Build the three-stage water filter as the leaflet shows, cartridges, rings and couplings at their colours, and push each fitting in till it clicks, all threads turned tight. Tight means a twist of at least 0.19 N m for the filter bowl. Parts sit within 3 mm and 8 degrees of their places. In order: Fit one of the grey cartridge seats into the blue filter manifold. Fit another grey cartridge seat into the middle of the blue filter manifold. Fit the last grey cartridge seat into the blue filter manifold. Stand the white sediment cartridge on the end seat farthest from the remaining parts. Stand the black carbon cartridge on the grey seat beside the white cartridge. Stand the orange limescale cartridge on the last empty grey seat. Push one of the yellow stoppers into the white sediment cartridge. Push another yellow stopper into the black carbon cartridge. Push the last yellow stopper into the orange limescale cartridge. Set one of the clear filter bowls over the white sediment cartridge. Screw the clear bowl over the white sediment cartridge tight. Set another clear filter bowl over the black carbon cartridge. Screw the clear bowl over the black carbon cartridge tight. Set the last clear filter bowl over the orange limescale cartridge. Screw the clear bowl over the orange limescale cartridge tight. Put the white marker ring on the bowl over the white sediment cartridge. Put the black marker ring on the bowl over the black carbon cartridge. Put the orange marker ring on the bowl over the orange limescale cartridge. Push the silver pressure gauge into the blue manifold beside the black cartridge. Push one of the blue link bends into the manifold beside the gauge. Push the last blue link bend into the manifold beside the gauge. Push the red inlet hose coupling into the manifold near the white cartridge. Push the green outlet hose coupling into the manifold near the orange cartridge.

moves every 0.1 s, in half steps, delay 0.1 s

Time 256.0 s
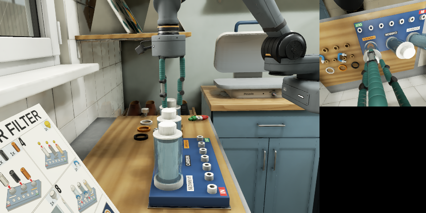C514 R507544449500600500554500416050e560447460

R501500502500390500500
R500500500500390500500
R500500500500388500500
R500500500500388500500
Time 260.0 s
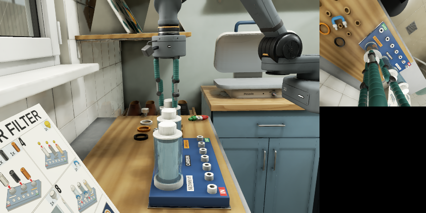C514 R507544450501600501598500478038e559447462

R497500499500568500500
R497500499500558500500
R497500499500548500500
R497500499500538500500
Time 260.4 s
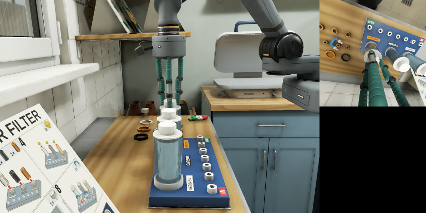C514 R507544450501600500579500439038e559447461

R497500499500522500500
hold
hold
R499500498500502500516
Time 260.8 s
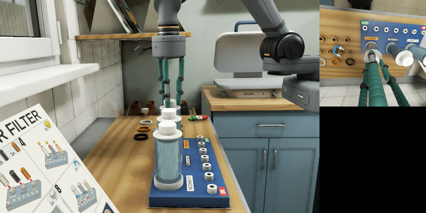C514 R507544450501600500567500426038e559447461

hold
hold
hold
hold
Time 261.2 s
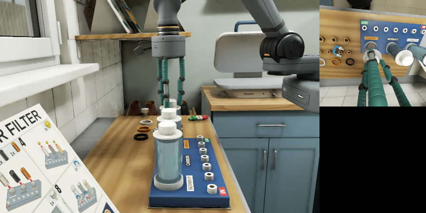C514 R507544449501600500566500425052e559447461

hold
hold
hold
R496476509500500504500
R491454524503504512540
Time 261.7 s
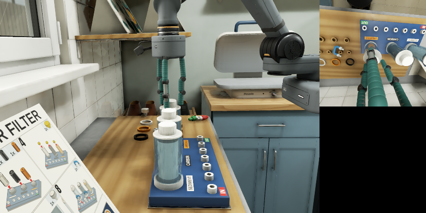C514 R507544450501600500566500425054e559447461

R478462565509508530540
R466484602514512546540
R460496623515516552536
R459502625515516552500
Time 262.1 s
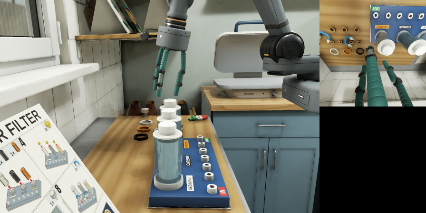C514 R500537469471595510556525421079e573440467

R461514617516514542500
R465524608515514528500
R467540604512514512500e457528498
R472554604511512498500e439544507
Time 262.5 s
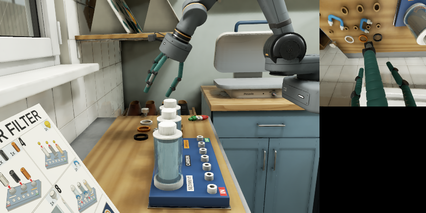C514 R492542493453585522540543419098e571441469

R475566604512512486500e426558521
R475576604512514477500e418572534
R475582602509514473500e413580546
R478582598509512473500
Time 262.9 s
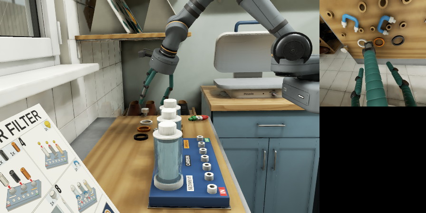C514 R487558515469590531539542418098e554455477

R481574584508510479500
R485562563505508485500
R489544540505504492500
R493528519
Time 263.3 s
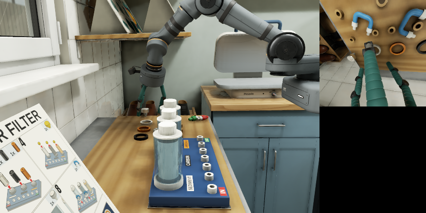C514 R484570528482592535540540417098e543467485

R497516507
R498508504500500500500
hold
hold
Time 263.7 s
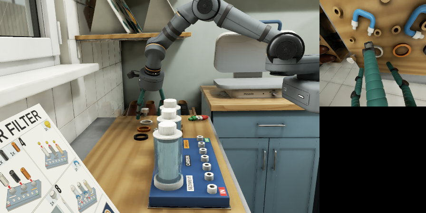C514 R483573530483592536540540418098e541471487

hold
hold
R498518508
R493536516501500502500
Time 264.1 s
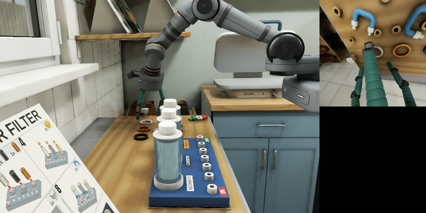C514 R483574530482592536540540418098e541471487

R490540518
R491530512
R495516508
hold
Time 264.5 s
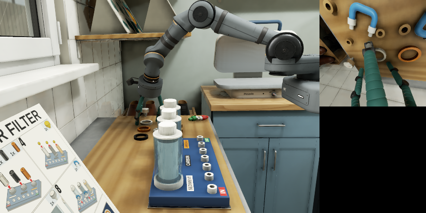C514 R481581534482591537540541418098e538478490

R500500500
R500500500500500500460
R500500500500500500460
R500500500500500500460
R500502500500500500460
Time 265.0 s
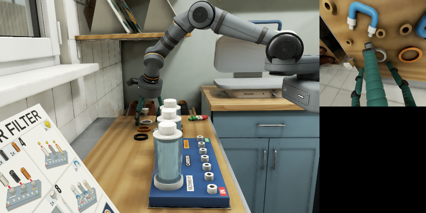C514 R481581534482591537540541418090e538478490

R498502501500500500466
hold
hold
hold
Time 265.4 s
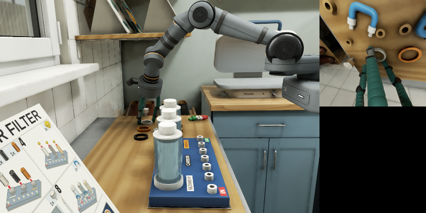C514 R481581533482591536540541418065e538478490

hold
hold
hold
hold
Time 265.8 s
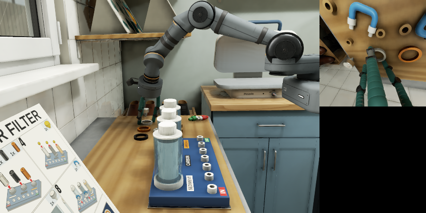C514 R481581533482591536540541418064e538478490

hold
hold
hold
hold
hold
hold
hold
hold
hold
hold
hold
hold
hold
hold
hold
hold
hold
hold
R500502500
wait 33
R500472493501498502500
R501446478501494502500
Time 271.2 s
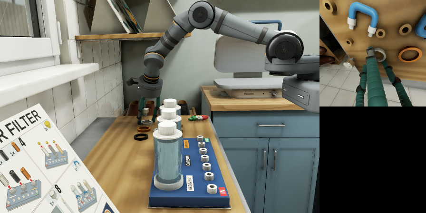C514 R481580533482591537540541418064e539476489

R503438440503476501500
R507450404504458500500
R508458385505450501500
R507460381504450500500
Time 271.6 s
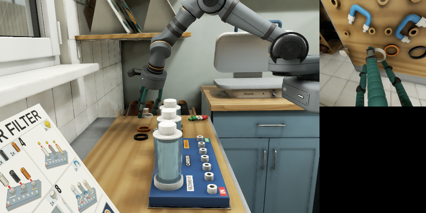C514 R482568515471590533560544433064e547463478

R505462382504450500500
R507462384503448498500
R505460382503446498500
R503458381503448498500
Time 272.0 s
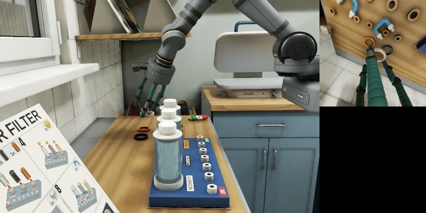C514 R484559489460589523581546463064e556453466

R502458384503448498500
R502456384502448496500
R499452383501446495500
R498450384499446494500e517478508
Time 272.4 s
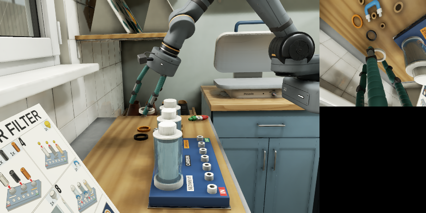C514 R484550467455589511589546494064e561447461

R498450384498446492500e510486513
R504452383498446492500e506494506
R510454382497446490500
R518458379495446491500
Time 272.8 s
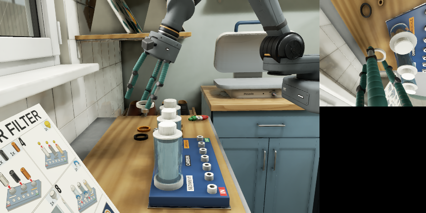C514 R485540443459591495587541529064e565444460

R528468380495446491500
R536478382493446492500
R541484379491444494500
R544486380492444495500
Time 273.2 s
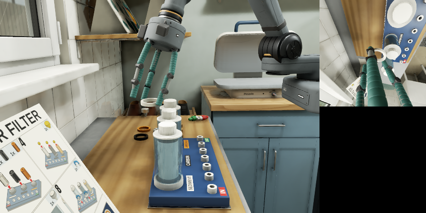C514 R491533417470593478570537560064e565445457

R541490379493442497500
R538496381493440500500
R529506405494452501500
R517514436497466502500
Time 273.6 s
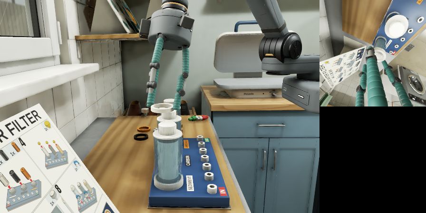C514 R500532391484592464537539584064e561450447

R509518469497482502500
R503518489
R500512500
R500506500
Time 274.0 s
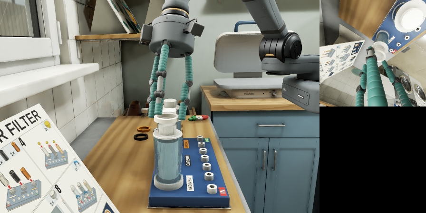C514 R501535386487591462530541586064e559452446

R500504500
hold
hold
hold
hold
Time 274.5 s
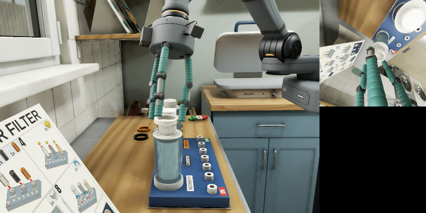C514 R501536386486591462530541586064e559452446

hold
R500500500501500497500
R503502501
R501506502501500497500
R501508502499500498500
R500510500
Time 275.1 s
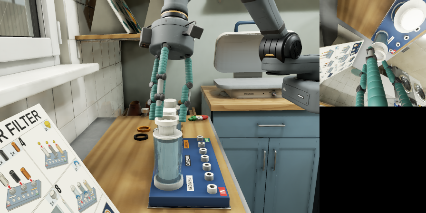C514 R502537387488592462531540586064e558453445

R502512499
R500510500
R500510500
R500512500
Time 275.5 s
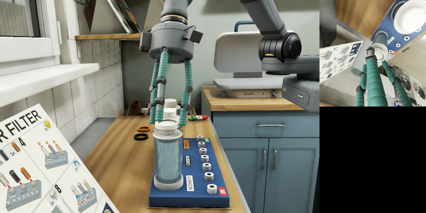C514 R502539387488592461531540586064e558453445

R500512500
R500510500
R500510500
R500510500
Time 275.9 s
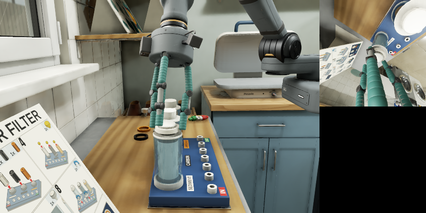C514 R502541387488592461531540586064e557454445

R500510500
R500508500
hold
hold
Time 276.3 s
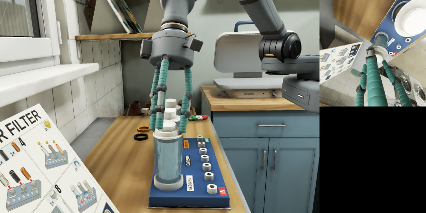C514 R502543387488591461531540586064e557454445

R500502500
hold
hold
hold
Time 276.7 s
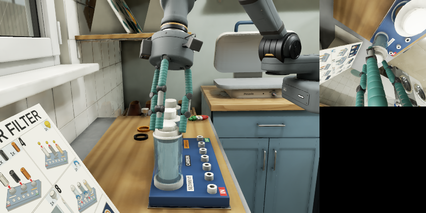C514 R502543387488591461531540586064e557454445

hold
hold
R500502500500500500528
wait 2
R500500500
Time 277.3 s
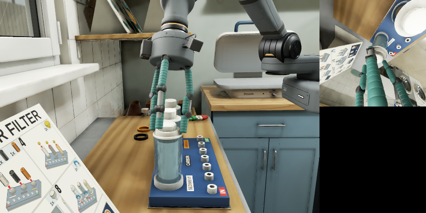C514 R502543387488592462531540586074e557454445

hold
hold
hold
hold
R501478521501504497500
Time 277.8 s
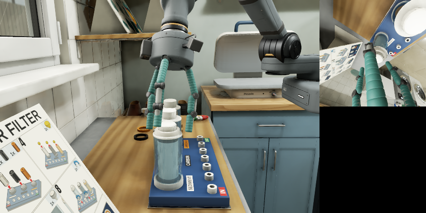C514 R502543387488592461531540586092e557454445

R499460545500510493489
R489470582499528487500
R478492610499546479500
R471496625502554473500
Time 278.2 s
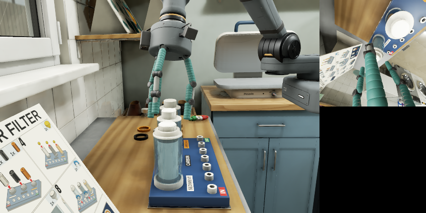C514 R500537399489592463546538580081e558450454

R469492626506556471500
R465496624509550476500
R461512620512544481500
R456536613516544483500
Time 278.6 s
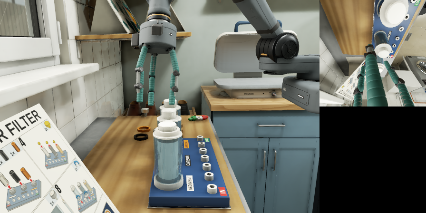C514 R493536426493595470579523557081e552452464

R456558604518548487500
R461574598520550490500
R470580598520554490500
R477578601518554491500
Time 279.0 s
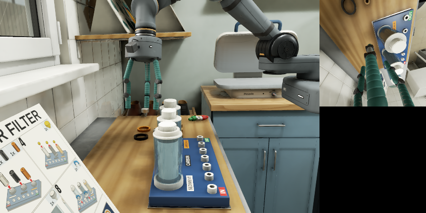C514 R485549449495599485596509526081e543460469

R483574606515554493500
R487566613512552493500
R490558614510550494500
R491552597509542495500
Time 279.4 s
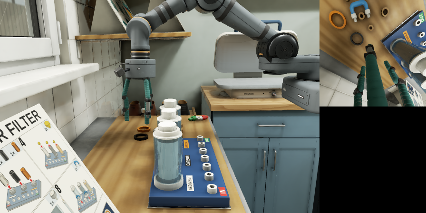C514 R482563469498600495600502491081e538467474

R493544570507530496500
R495534538504516500500
R498526513503506501500
R500516500
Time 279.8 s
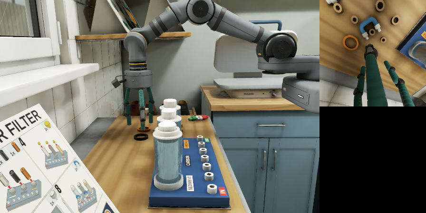C514 R480573486501600500595499467081e533475482

R499508498
R499504498
hold
hold
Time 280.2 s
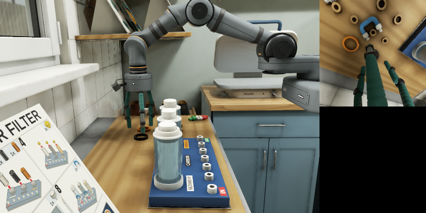C514 R480575485501600500595499467081e533476482

hold
R500520500
R497538499
R497542499
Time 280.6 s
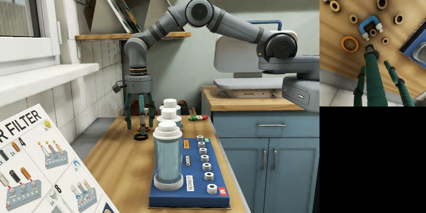C514 R480579485501600500595499468081e532478482

R497534499499500503500
R500520500
hold
hold
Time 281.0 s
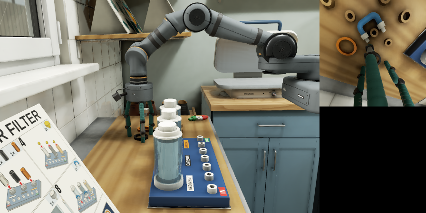C514 R480584485500600500595500468081e531480482

R498500501500500500460
hold
hold
hold
hold
